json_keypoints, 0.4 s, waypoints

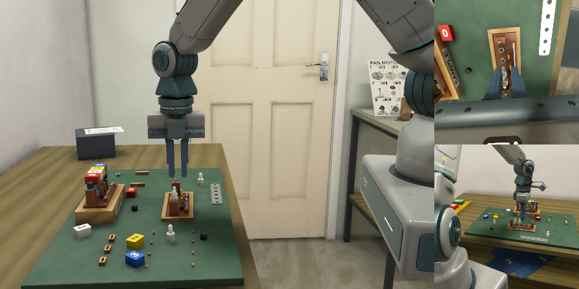R 551 -14 92, 0 -1 -100, -98 -21 0, 14. Base. Camera 347 778 354, 15 -96 -25, -99 -15 0
{"arm": {"points": [551.0, -13.5, 211.8, 567.8, -10.5, 91.8, 534.7, -17.7, 91.8]}, "base": [0.0, 0.0, 0.000]}

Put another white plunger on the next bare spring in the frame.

{"arm": {"points": [537.7, -103.3, 214.6, 554.1, -100.3, 94.5, 520.9, -107.3, 94.6]}, "base": [-0.2, 0.0, -0.001]}
